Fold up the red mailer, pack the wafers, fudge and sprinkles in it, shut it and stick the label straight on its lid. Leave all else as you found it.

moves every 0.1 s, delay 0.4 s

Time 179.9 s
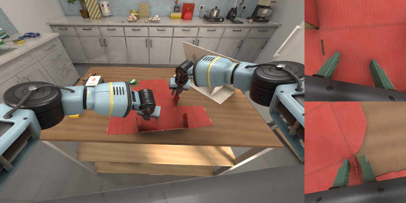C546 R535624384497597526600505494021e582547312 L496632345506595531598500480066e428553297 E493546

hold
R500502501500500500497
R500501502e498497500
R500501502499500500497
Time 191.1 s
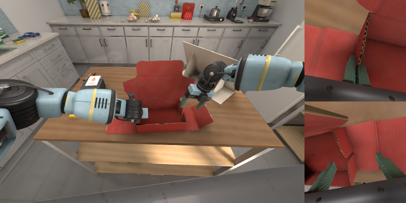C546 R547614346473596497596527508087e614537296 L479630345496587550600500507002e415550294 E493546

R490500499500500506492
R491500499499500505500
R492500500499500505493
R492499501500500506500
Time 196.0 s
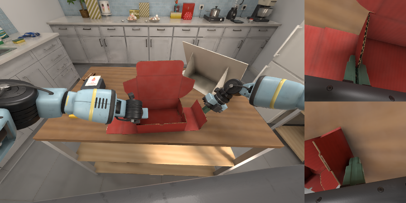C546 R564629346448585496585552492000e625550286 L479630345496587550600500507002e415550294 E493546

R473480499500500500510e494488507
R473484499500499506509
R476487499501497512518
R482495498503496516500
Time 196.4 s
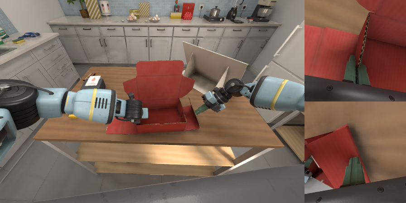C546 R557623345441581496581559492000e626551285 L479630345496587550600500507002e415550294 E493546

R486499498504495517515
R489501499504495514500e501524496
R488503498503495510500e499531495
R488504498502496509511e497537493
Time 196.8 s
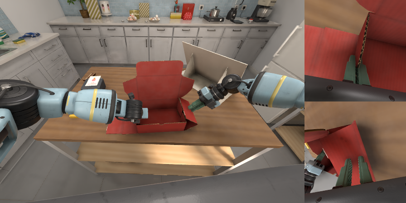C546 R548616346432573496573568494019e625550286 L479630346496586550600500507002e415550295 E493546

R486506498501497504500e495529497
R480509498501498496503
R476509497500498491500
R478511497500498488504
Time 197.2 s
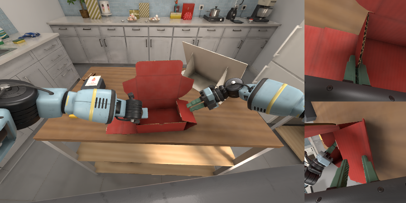C546 R546614345420560496560580502037e626559283 L479630346496586550600500508003e415550295 E493546

R480511496499498487500
R480512496499498487500
R482512496500498491500
R485512496500498497500
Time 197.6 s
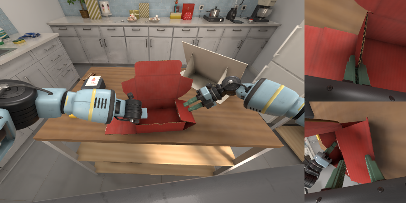C546 R543613346424565496565576504043e625563284 L478630346496586550600500508003e414550295 E493546

R488512497499499501500
hold
R489512497498499503494
R492512497499499499500
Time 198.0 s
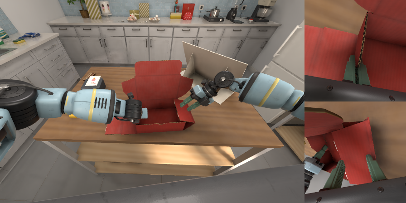C546 R540613345439579497579561505047e622559288 L478630346495586550600501508003e415550295 E493546

R496513497499499494490
R500512497499499490500
R504511497499499488500
R505509497500499485500
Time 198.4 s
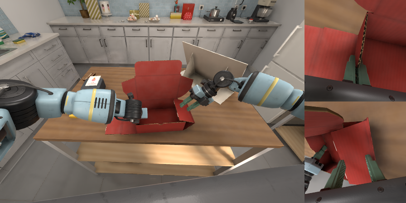C546 R540613345441581497580559505040e622558289 L478630346496587550600500508003e415550295 E493546

R504507498500499482500
R503505499500500480500
R505504500500500479519
R508506500500500485500
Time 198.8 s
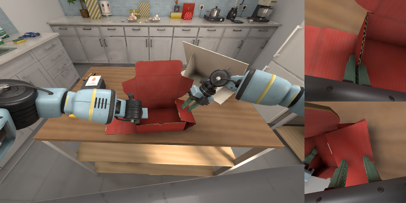C546 R543615345456590498590544506035e620556290 L478630345496587550600500508003e415550294 E493546

R510507500500500496527
R511508500500500502500
R509508500500500503504e508501493
R507509500499500507500e509502492
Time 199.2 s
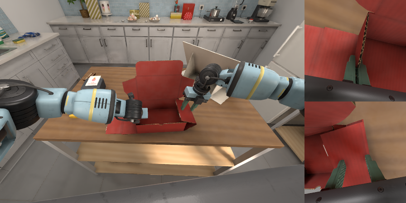C546 R544615345482598499598518507050e614552296 L479630345496587550600500507003e415550294 E493546

R504510500499500513500
R501510500499500516500
R500509500499500516492
R496506501499500515500
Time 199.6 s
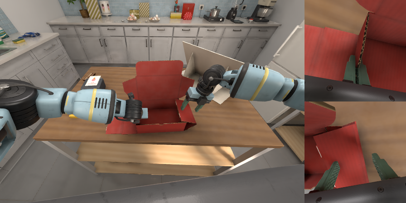C546 R548616345477597499597523507072e617552294 L479630345496587550600500507003e415550294 E493546

R493503500499500512489
R490500500500500510500
R490499500499500510495
R488498500499500510500
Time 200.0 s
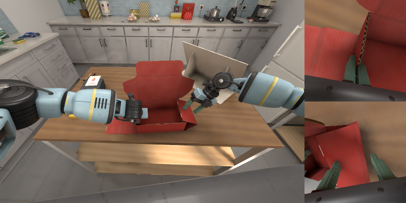C546 R547618345452588497588548506064e622556289 L479630345496587550600500507003e415550294 E493546

R484497500500500508497
R484497499500500503500
R487498500500500498500
R492500500500500496500
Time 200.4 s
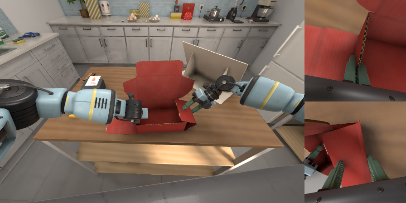C546 R544618344438578495578562505051e623560286 L479630345496587550600500507003e415550294 E493546

hold
hold
R499502500500500499492
R497504500500500493500
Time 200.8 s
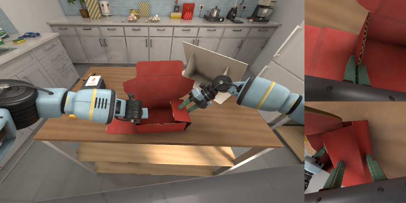C546 R538616344436577496577564506048e622561288 L479630345496587550600500507003e415550294 E493546

R496505500500500486490
R496506500500500483500
R498507500501500483496e485487515
R500509500501500483500
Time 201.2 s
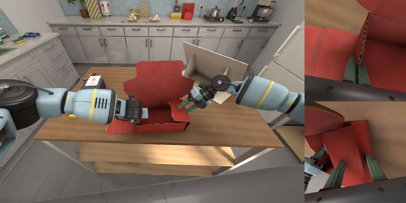C546 R537617344439579496579561506041e621560288 L479630345496587550600500507003e415550294 E493546

R500510500501500483500
R500512501504501484500
R501513502508501485500
R502511503511502486500
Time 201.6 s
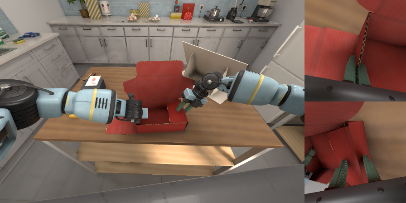C546 R536619344460592498591540507034e616556294 L479630346496587550600500507003e415550295 E493546

R502511503512502487500
R502511504514502489500
R502510505515501492500
R502509505516501494500
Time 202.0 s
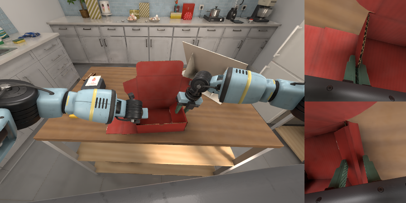C546 R536622345481598507598518508034e610553299 L479630346496587550600500507002e415550295 E493546

R503509505516501496496
R504508504516501498500
R505506504515501499483
R506504503509500499500
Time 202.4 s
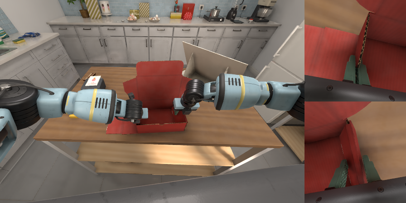C546 R536626346495596528600503508034e608552301 L479630345496587550600500507002e415550295 E493546

R509505502503501499490
R509505502500500501490
R510505502500500502490
R508505502500501499490
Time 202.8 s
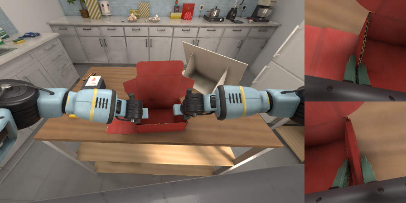C546 R537627348496587549600501508023e609555300 L479630346496587550600500507002e415550295 E493546

R505505502500502495500
R504505502499502494500
R504505501499501496500
hold
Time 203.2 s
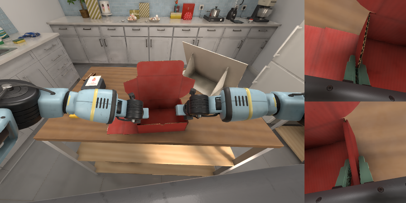C546 R538627348491586550599505509016e613556297 L480630345496587550600500507002e416550295 E493546

hold
hold
hold
R503506501
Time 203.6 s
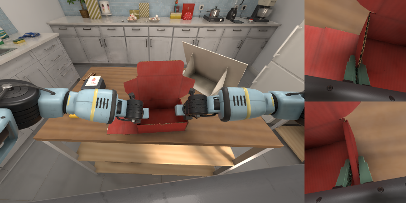C546 R538627348494586550600503508015e612556298 L480630345496587550600500507002e416550295 E493546

R504506501499500501500
R505506502499499504500
R504506501499500499500
R502505501499502494495e491498508
Re492497507
R502505501
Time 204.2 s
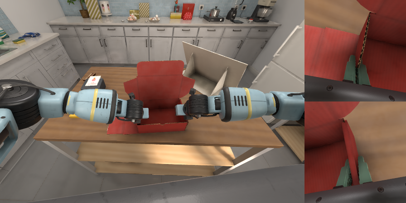C546 R538627348492586550600505508013e612556297 L480630346496587550600500507002e416550295 E493546

R502505501499500498504
hold
hold
R502505501499501499504
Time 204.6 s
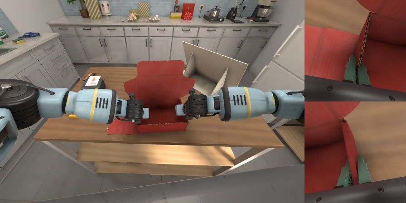C546 R539627348495586550600502507012e611555298 L480630345496587550600500507002e416550295 E493546

hold
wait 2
R499506501499502495513
R498507501500502492495
R499504501500501497481
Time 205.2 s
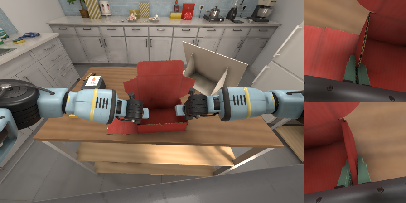C546 R539627348495586550600501508011e611554298 L479630345496587550600500507002e416550295 E493546

R503500500500500504500
R504500500499499507500
R505499502499499507497
R502499501499500503500
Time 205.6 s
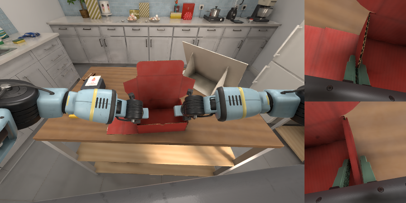C546 R538628348501586550600495506020e608555300 L479630345496587550600500507002e415550294 E493546

R499499500500501499500
R499499500499501499507
hold
hold
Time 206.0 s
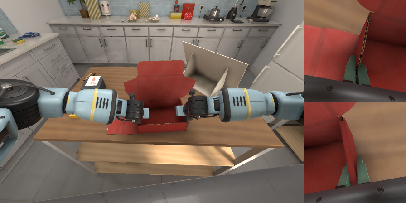C546 R539628348494586550600502508009e612555297 L480630345496587550600500507002e416550294 E493546

hold
hold
hold
R500504500
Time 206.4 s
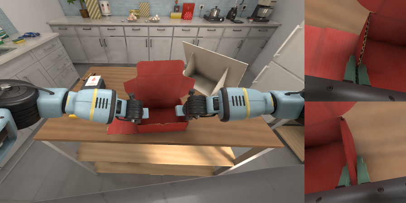C546 R539628348496586550600500507009e611555298 L480630345497587550600500507002e415550294 E493546

R500509500
R501512500
R501515500
R501514500
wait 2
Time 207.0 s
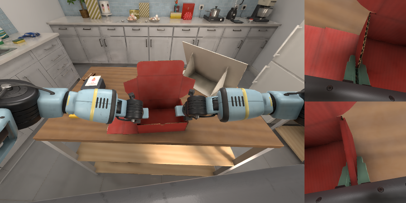C546 R539629348496586550600500508009e611556298 L479630345496587550600500507002e416550295 E493546

R501513501501502496500
R501513501501503492500
R501513501501503490500
R500513500501504488500
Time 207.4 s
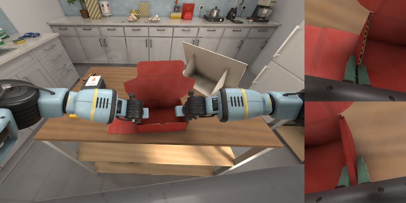C546 R539629348496587549600501508009e611556298 L480630346496587550600500507002e416550295 E493546

hold
R499513500501504492511
R500513500501505491500
R499513500501505489520
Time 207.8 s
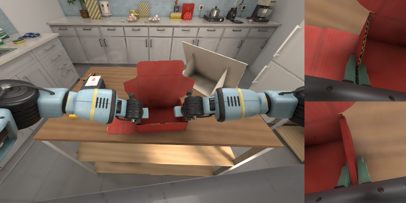C546 R539630348502587550600494507012e608556300 L479630346496587550600500507002e415550295 E493546

R497513501502505489500
R497513501503504490500
R497513501503503493500
R498512500503502497492
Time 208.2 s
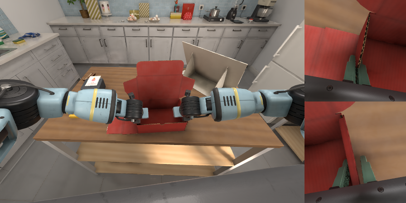C546 R540630348507587550599489506023e606556301 L479630346496587550600500507002e415550295 E493546

R499510500502500504500
R499507500502499510484
R499505501502497513500
R498504501502496513479
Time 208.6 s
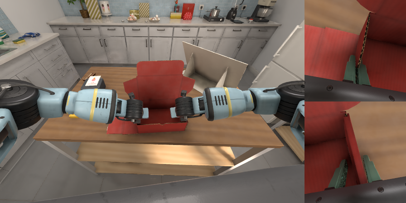C546 R539630348517585549598479503035e600556304 L479630346496587550600500507002e415550295 E493546

R500503501503497508500
hold
R501504501503500500500
hold
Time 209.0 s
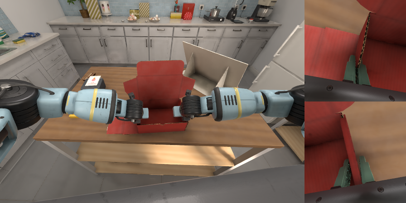C546 R539630348502588548600495505014e607556301 L479630345496587550600500507002e416550295 E493546

hold
L499503500500500500528
hold
hold
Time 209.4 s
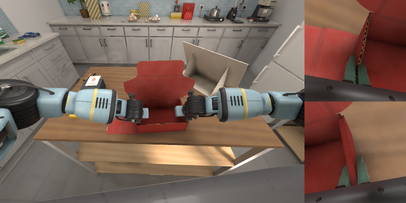C546 R539630347496588548600500508009e611556298 L480630345496587550600500507002e416550294 E493546

hold
hold
hold
L499492497496500500500
L499471491489500499500
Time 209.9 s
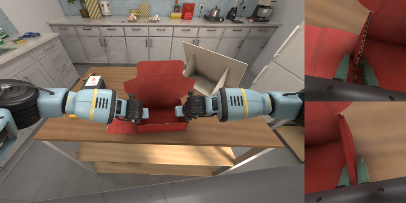C546 R539630347496588548600500508009e611556298 L479630345496587550600500507031e416550294 E493546

L497456488484500498497
L491456487482500498500
L479466490484501495490
L464480494487502491500
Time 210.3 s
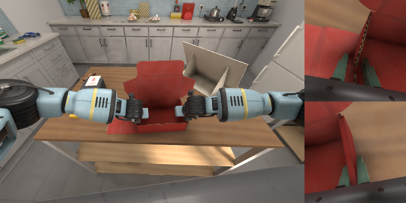C546 R539630347496588548600500507009e611556298 L479629344496588547600500507030e415549294 E493546

L453492497489501489492
R501505501502500500500 L449500498491499489500
R501505501502500502500 L450505499492497490500
R502504501502500506500 L451508500491495490500e467510475
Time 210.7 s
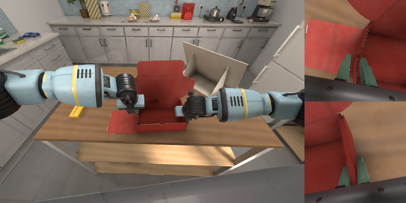C546 R539630347496587549600500507009e610556298 L474611339501597526600497507017e407539292 E493546

R502504502502500509500 L453514500491494490491
R502504502502500509500 L459522500492494490500
R502504502502500509500 L471532499494495493500
R502504502502500509500 L486539500497498497500
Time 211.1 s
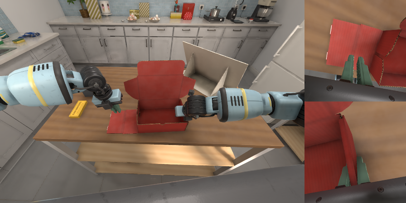C546 R539630347496588548600501507009e611556298 L454610338517598512598482509009e388543281 E493546

R502503502502500507500 L497533501
R501503502502500504500 L501517501
hold
hold
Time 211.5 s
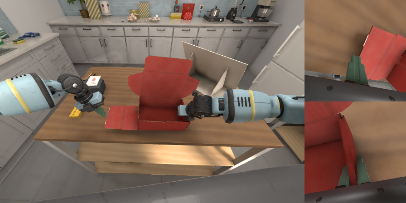C546 R540630348484587547599514507009e616557294 L436619338530595503593470520000e379550273 E493546

hold
hold
L500501500
hold
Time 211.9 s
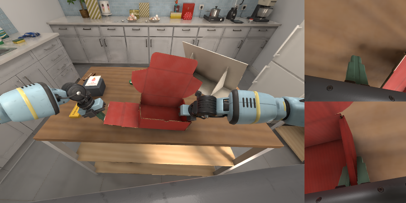C546 R540630348478586547598521507009e618557292 L435628338531595502593470520000e380555273 E493546

hold
L511500501
L522498501500500501500
R500504501502500496500 L524492502500500504500e514490514
R499504501503500492500 L520487502499500508500
R498504501503500491500 L521487502499500512500
R496504501503500493500 L525491501499500515500
